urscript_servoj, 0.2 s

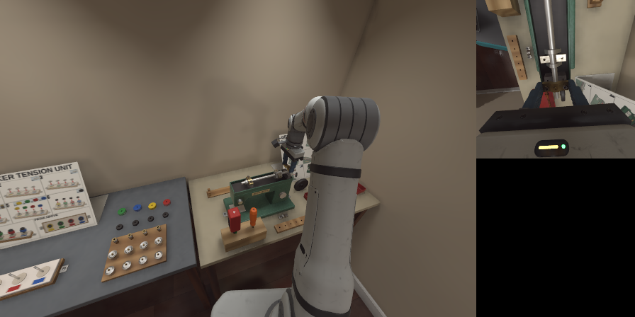R joints 12 29 93 0 58 -118, 611 -116 242, 1 0 -100, 96 28 1, 49. Torso joints 482. Base. Camera 10 146 767, 79 -3 -62, -4 -100 0
servoj([0.2070, 0.5010, 1.6169, -0.0027, 1.0137, -2.0592])
rq_move(141)
set_torso([0.482])
set_base([0.000, 0.000, 0.0000])

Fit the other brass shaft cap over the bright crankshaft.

servoj([0.2071, 0.5100, 1.6239, -0.0029, 0.9979, -2.0574])
rq_move(169)
set_base([0.000, 0.000, 0.0004])
